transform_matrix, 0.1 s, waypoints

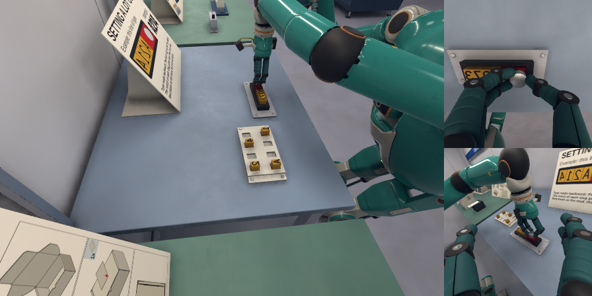R 454 -217 230, 41 88 -23, 85 -46 -23, 126, tips 0 -75 146, 12 74 147, -12 74 147. L 532 -100 65, -1 -1 -100, 22 -97 1, 17, tips 0 20 144, 12 -12 146, -12 -16 146. Base. Camera 545 587 495, 10 -63 -77, -99 -16 0
right matrix: 0.315 0.854 0.414 0.454 0.102 -0.464 0.880 -0.217 0.944 -0.234 -0.233 0.230; gripper: 0.126; thumb: 0.000 -0.075 0.146; index: 0.012 0.074 0.147; middle: -0.012 0.074 0.147
left matrix: 0.975 0.223 -0.009 0.532 0.223 -0.975 -0.010 -0.100 -0.011 0.008 -1.000 0.065; gripper: 0.017; thumb: 0.000 0.020 0.144; index: 0.012 -0.012 0.146; middle: -0.012 -0.016 0.146
base: 0.000 0.000 0.000

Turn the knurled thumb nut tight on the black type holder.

right matrix: 0.315 0.854 0.414 0.454 0.102 -0.464 0.880 -0.217 0.944 -0.235 -0.233 0.230
left matrix: 0.904 -0.427 -0.003 0.532 -0.427 -0.904 -0.009 -0.101 0.001 0.009 -1.000 0.066; gripper: 0.003; thumb: 0.000 -0.008 0.130; index: 0.012 0.009 0.135; middle: -0.012 0.010 0.134
